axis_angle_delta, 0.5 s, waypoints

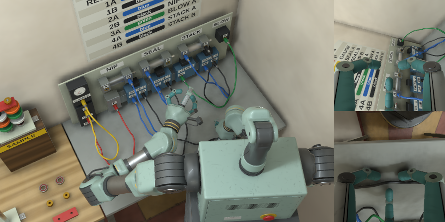R 418 -19 3, 14 12 -98, 11 98 14, 42, tips 0 -29 132, 25 14 132, -25 15 132. L 463 131 315, 90 -43 1, -29 -63 -72, 42, tips 0 29 133, 25 -14 133, -25 -15 132. Base. Camera -473 249 1761, 51 -2 -86, -5 -100 -1

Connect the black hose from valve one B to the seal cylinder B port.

right position: 0.8 -0.9 2.6; rotation: -0.35 0.07 0.93 0.8; gripper: 4.2; thumb: 0.0 0.1 0.0; index: 0.1 0.1 0.0; middle: 0.0 0.0 0.0
left position: 0.0 0.0 0.0; gripper: 4.2; thumb: 0.0 0.0 0.0; index: 0.0 -0.1 0.0; middle: 0.0 -0.1 0.0
base: 0.0 0.0 0.0
